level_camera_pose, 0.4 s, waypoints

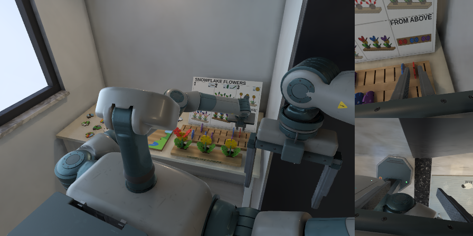R 206 424 346, 0 100 0, 90 0 -44, 128. L 312 757 1056, 17 82 55, 95 0 -31, 22. Base. Camera 845, -3 54 84, 100 5 0
R551606337500600500590500456128 L578689514517582555595500469022 B500500500

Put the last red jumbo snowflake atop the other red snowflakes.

L579700517517582555595500470022
